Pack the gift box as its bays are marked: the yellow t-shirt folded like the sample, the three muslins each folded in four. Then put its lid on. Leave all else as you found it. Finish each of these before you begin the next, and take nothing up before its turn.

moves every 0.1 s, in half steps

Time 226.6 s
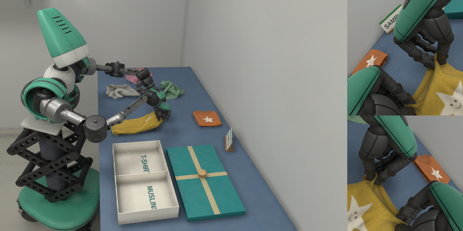C531 R492726614497600505572499569000t516537624i522552626m506552627r487547622l472549610e424690528 L487725637500600495405502531000t516461624i522449626m503451626r487453621l473451609e416701714

R476456494e497476485 L478456495
R476458494 L478456495
R478458495 L478458495
R478456495 L476456494e506478501
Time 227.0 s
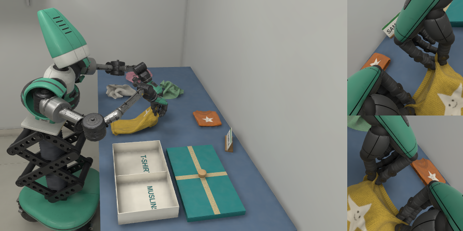C531 R486716613497600505572498569000t516537624i522552626m506552627r487547622l472549610e424686525 L482715636500600495405502531000t516461624i522449626m503451626r487453621l473451609e417698714

R476456494 L475456496e506476501
R470454493 L472452494
R466452491 L468452492
R464450490 L464450490
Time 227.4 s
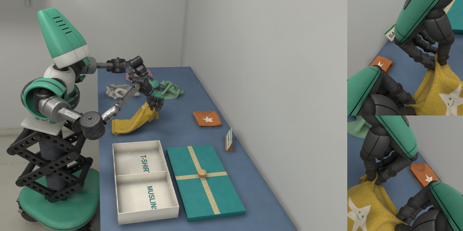C531 R481707611497600505572498569000t516537624i522552626m506552627r487547622l472549610e422682522 L477706634500600495405502531000t516461624i522449626m503451626r487453621l473451609e419694714

R464450492 L464452492
R464448492 L464450492
R464452492 L464450492
R464450492 L464450492
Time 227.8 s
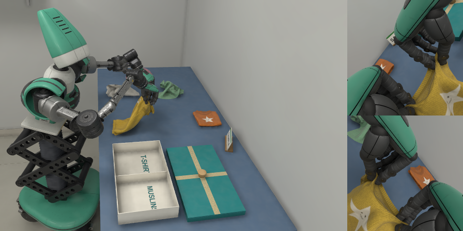C531 R473697610497600505572498569000t516537624i522552626m506552627r487547622l472549610e421678519 L469696633500600495405502531000t516461624i522449626m503451626r487453621l473451609e420690713

R464450492 L465450493
R468450492e493472492 L470450493
R472452492 L472450492
R476450494 L476450494e510468490
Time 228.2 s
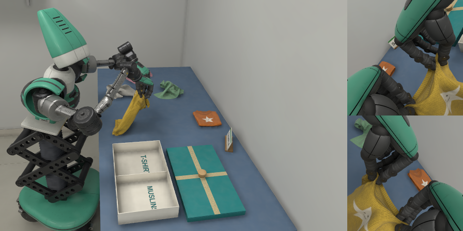C531 R467687608497600505572498569000t516537624i522552626m506552627r487547622l472549610e419673518 L463686631500600495405502531000t516461624i522449626m503451626r487453621l473451609e423685711

R476450494 L476452494e506458494
R475448496 L476450494e502450501
R475450496 L476450494e498446504
R476452494 L475450496e496446503
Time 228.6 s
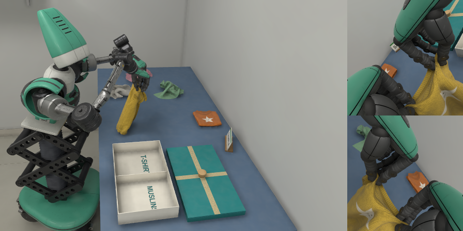C531 R462677607497600505572499569000t516537624i522552626m506552627r487547622l472549610e419669518 L458676630500600495405502531000t516461624i522449626m503451626r487453621l473451609e423676710

R478450495 L478450495e493442501
R484456496 L486454497e491450504
R494458499 L494458499e495460497
R501464498 L499464502e499474493
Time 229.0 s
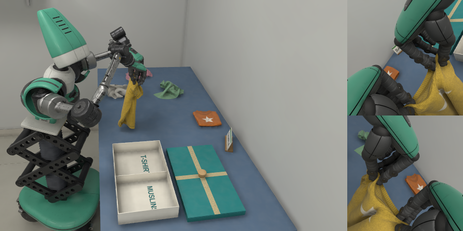C531 R459668606497600505572499569000t516537624i522552626m506552627r487547622l472549610e419665519 L455667629500600495405502531000t515460624i522449626m503451626r487453621l473451609e422666711

R500464500 L500466500e496470495
R500478500 L500478500
R498490499
Lm503513493
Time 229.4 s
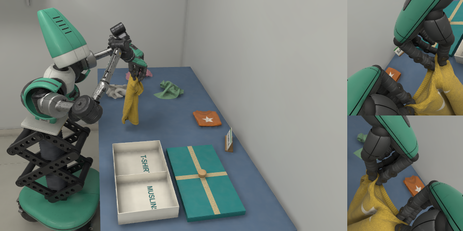C531 R459663606497600505572499569000t516537624i522552626m506552627r487547622l472549610e419662521 L455662629500600495405502531000t515460624i523449626m502451626r487453621l473451609e421662710

L502500501
hold
hold
R500498500
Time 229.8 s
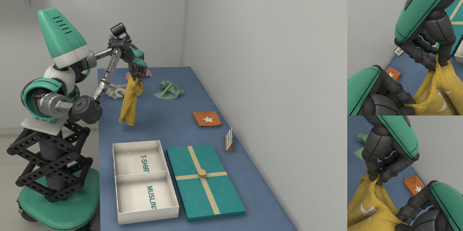C531 R459663606497600505572499569000t516537624i522552626m506552627r487547622l472549610e419662520 L455662629500600495405502531000t515460624i523449626m503451626r487453621l473451609e421662710

hold
hold
hold
hold
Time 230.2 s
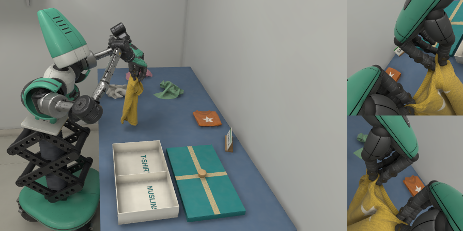C531 R459663606497600505572499569000t516537624i522552626m506552627r487547622l472549610e419662521 L455662629500600495405502531000t515460624i523449626m503451626r487453621l473451609e421662710

hold
hold
hold
hold
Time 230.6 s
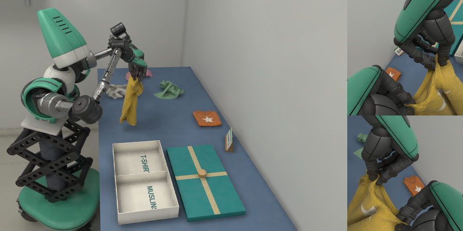C531 R459663606497600505572499569000t516537624i522552626m506552627r487547622l472549610e419662521 L455662629500600495405502531000t515460623i523449626m503451626r487453621l473451609e421662710

hold
hold
hold
hold
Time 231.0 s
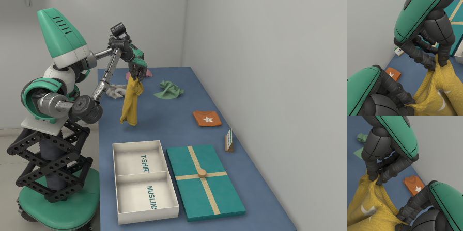C531 R459663606497600505572499569000t516537624i522552626m506552627r487547622l472549610e419662521 L455662629500600495405502531000t515460623i523449626m503451626r487453621l473451609e421662710

hold
hold
hold
hold
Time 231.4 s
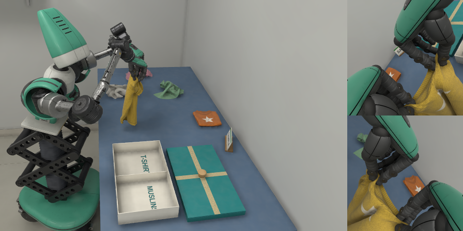C531 R459663606497600505572499569000t516537624i522552626m506552627r487547622l472549610e419662521 L455662629500600495405502531000t515460623i523449626m503451626r487453621l473451609e421662710

hold
hold
hold
hold
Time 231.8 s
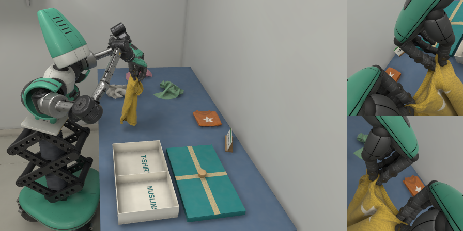C531 R459663606497600505572499569000t516537624i522552626m506552627r487547622l472549610e419662521 L455662629500600495405502531000t515460623i523449626m503451626r487453621l473451609e421662710

hold
hold
hold
hold
R502494501500500491500 L502494501504500493500
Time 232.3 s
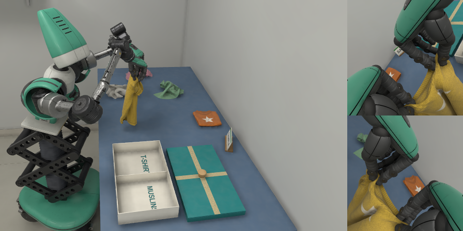C531 R459663606497600505572499569000t516537624i522552626m506552627r487547622l472549610e419662521 L455662629500600495405502531000t515460623i523449626m503451626r487453621l473451609e421662710

R504490500502500483500 L504488502506500485500
R504486500502498479500 L504486500509500480500
R503486499501498478500 L504486500509500480500
R504486500501500478500t505541477 L504488500509500480500
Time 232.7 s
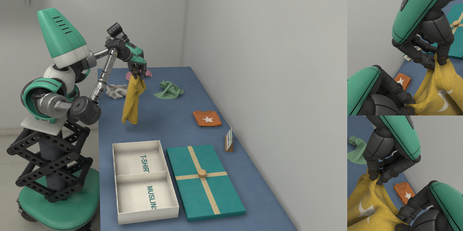C531 R461661607510599506571489570000t516537624i522552626m506552627r487547622l472549610e418662519 L457660630512599500406511532000t515460623i523449626m503451626r487453621l473451609e421660710

R504488500501500478500 L504488502509500480500
R506488501502500479500 L505488503509500480500
R506488501502500479500 L505488503509500480500
R504488500503500477500m499484491 L506488501509500480500
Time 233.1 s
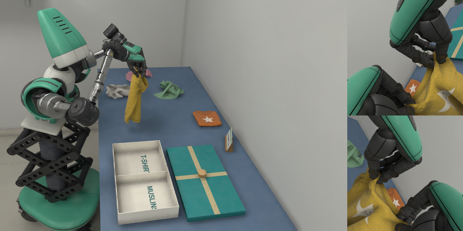C531 R463658607527596507568476569000t516537624i522553626m506552627r487547622l472549610e417662517 L458657630528596506409524533000t515460623i523449626m503451626r487453621l473451609e420658710

R504488500501500476500 L504488500509500480500
R504488500501500478500 L504488500507500479500
R506486501501498478500 L504488502507500479500
R506488501502500479500 L505488503509500480500
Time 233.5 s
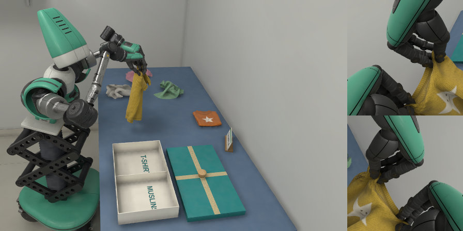C531 R464655607542590508562464570000t515537624i522553626m504552627r487547622l472549610e415663515 L460654630541590511413536534000t515460623i523449626m503451626r487453621l473451609e420657710

R506488501502500479500 L505488503509500480500
R504488500502500479500 L506488501509500480500
R504490500501500478500 L505490503509500480500
L504494502505500487500
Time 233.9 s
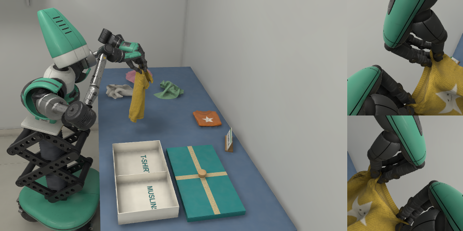C531 R466653608554584509557456569000t515538624i522553626m504552627r487547622l472549610e414665513 L462652631552584515418544537000t515460623i523449626m503451626r487453621l473451609e419656711

R503498499
hold
hold
hold
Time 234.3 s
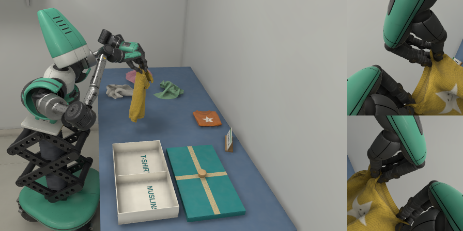C531 R466653608556583509556455569000t515538624i522553626m504552627r487547622l472549610e414665513 L462652631554583516419546537000t515460623i523449626m503451626r487453621l473451609e419657711

R498498499
hold
R498490499501500498500e501502503 L497492501e506504494
R496474500e510506515 L495474502501500498500e517512482
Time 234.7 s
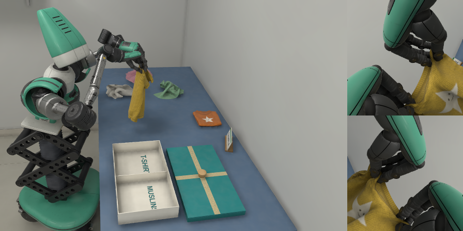C531 R466651608556582509556454569000t515538624i522553626m504552627r487547622l472549610e414665513 L462651631554583516419546537000t515460623i523449626m503451626r487453621l473451609e419657711

R494456499e515504526 L495456502e521514468
R496452498e516502534 L497452501e521512464
R501450498e510494532 L500450500e514504465
R503466499e506498528 L502466501e508508468
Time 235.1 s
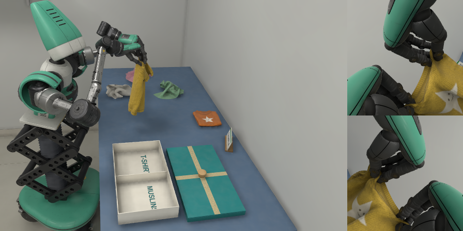C531 R465642608556582510556454569000t515538624i522553626m504552627r487547622l472549610e417665519 L461641631555582516420547537000t515460623i523449626m503451626r487453621l473451609e423659704

R504484500499500502500e502506522 L506484501499500502500e505518473
R505498498e501512514 L506500501e504522480
Le504516488
R503502499
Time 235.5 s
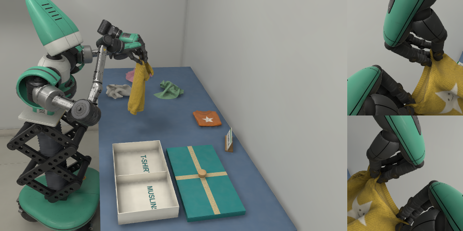C531 R466641608555583510556454569000t515538624i522553626m504552627r487547622l472549610e417667522 L462641631554583515419546537000t515460623i523449626m503451626r487453621l473451609e424663700

hold
hold
hold
B500498500
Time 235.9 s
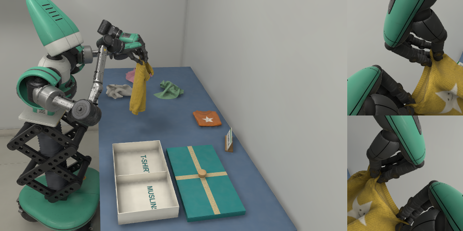C531 R466641608556583509556454569000t515538624i522553626m504552627r487547622l472549610e418667522 L462640631554583515419546537000t515460623i523449626m503451626r487453621l473451609e424663700

B500492500
B500483500
B501473500
B501463500
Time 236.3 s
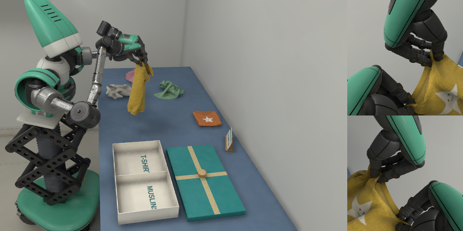C531 R466641601556583509556455569000t515538624i522553626m504552627r487547622l472549610e418667516 L462640624554583515419546537000t515460623i523449626m503451626r487453621l473451609e424663694

B501455500
B501448500
B501442499
B501437500
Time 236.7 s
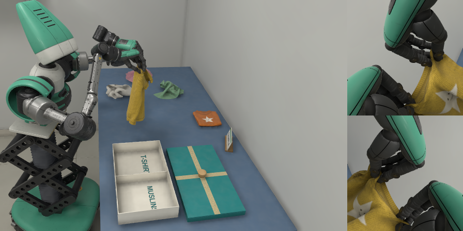C531 R466641579556583509556454569000t515538624i522553626m504552627r487547622l472549610e418667496 L462640602554583515419546537000t515460623i523449626m503451626r487453621l473451609e424662674

B502435500
B502434500
B502434499
B501435500
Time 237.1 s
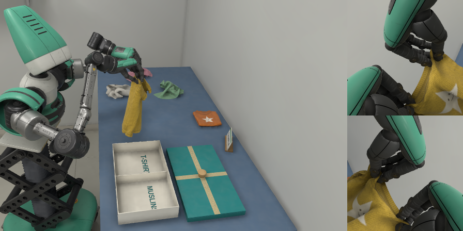C531 R467641554556583509556454569000t515538624i522553626m504552627r487547622l472549610e418667469 L463640578554583515419546537000t515460623i523449626m503451626r487453621l473451609e425662647

B501439500
B501445500
B501451499
B501459500
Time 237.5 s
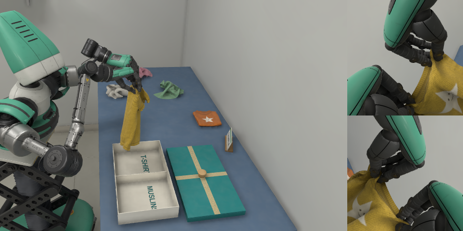C531 R467641531556583510556454569000t515538624i522553626m504552627r487547622l472549610e418667446 L462640554554583515419546537000t515460623i523449626m503451626r487453621l473451609e425662624

B501467500
B501477500
B500486500
hold
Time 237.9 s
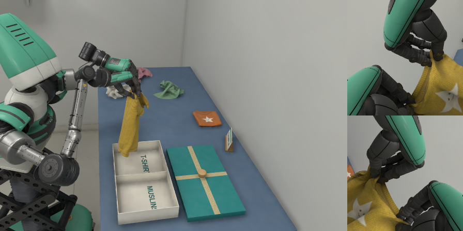C531 R467641520556583510556454569000t515538624i522553626m504552627r487547622l472549610e418667436 L463640543554583516419546537000t515460623i523449626m503451626r487453621l473451609e425662613

hold
hold
hold
hold
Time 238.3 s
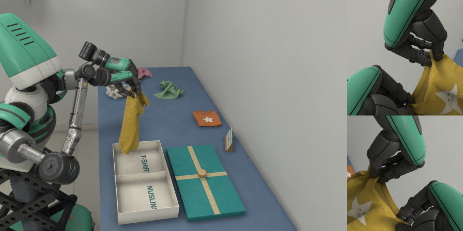C531 R467641521556583509556454569000t515538624i522553626m504552627r487547622l472549610e418667436 L462640544554583515419546537000t515460623i523449626m503451626r487453621l473451609e425662614

hold
hold
hold
hold
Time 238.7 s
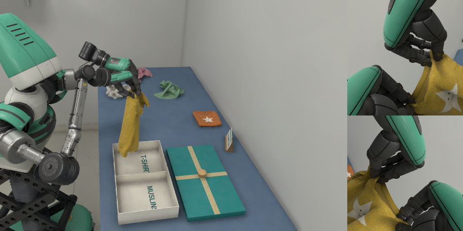C531 R467641521556583509556454569000t515538624i522553626m504552627r487547622l472549610e418667435 L462640544554583515419546537000t515460623i523449626m503451626r487453621l473451609e425662613

hold
hold
hold
hold
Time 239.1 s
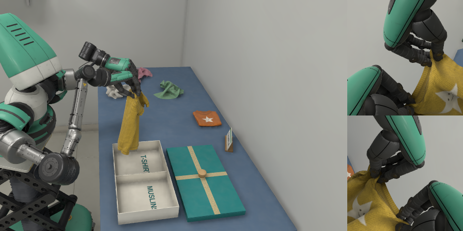C531 R467641521556583509556454569000t515538624i522553626m504552627r487547622l472549610e418667436 L462640544554583515419546537000t515460623i523449626m503451626r487453621l473451609e425662613

hold
hold
hold
hold
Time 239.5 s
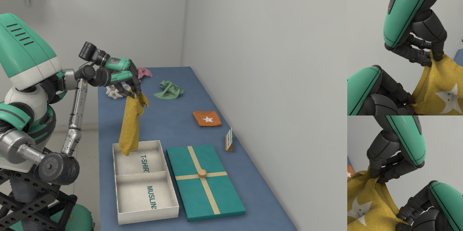C531 R467641521556583509556454569000t515538624i522553626m504552627r487547622l472549610e418667436 L462640544554583515419546537000t515460623i523449626m503451626r487453621l473451609e425662613

hold
hold
hold
hold
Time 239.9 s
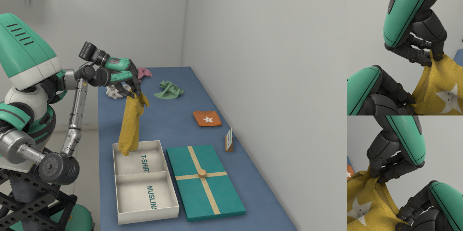C531 R467641521556583509556454569000t515538624i522553626m504552627r487547622l472549610e418667436 L462640544554583515419546537000t515460623i523449626m503451626r487453621l473451609e425662613

hold
hold
hold
hold
